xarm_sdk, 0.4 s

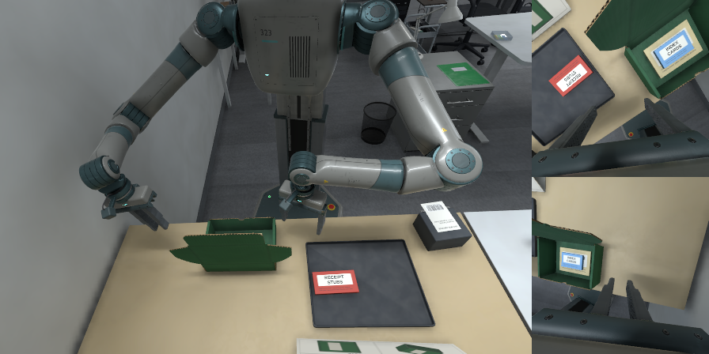R 604 -318 178, -5 20 -98, 24 -95 -21, 28. L 464 115 128, 1 -1 -100, -21 -98 0, 110. Base. Camera 924 197 883, -62 -25 -74, -28 96 -9
right.set_servo_cartesian([603.6, -318.3, 178.3, -168.1, -0.2, 14.2])
right.set_gripper_position(186)
left.set_servo_cartesian([464.2, 114.6, 127.6, 179.8, -0.5, -12.1])
left.set_gripper_position(730)
base.move(0.0, 0.0, 0.0)

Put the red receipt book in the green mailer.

right.set_servo_cartesian([603.6, -317.5, 178.9, -168.2, -0.2, 14.2])
left.set_servo_cartesian([512.3, 196.8, 109.1, 180.2, -0.1, -43.5])
base.move(0.0, 0.1, 0.0)
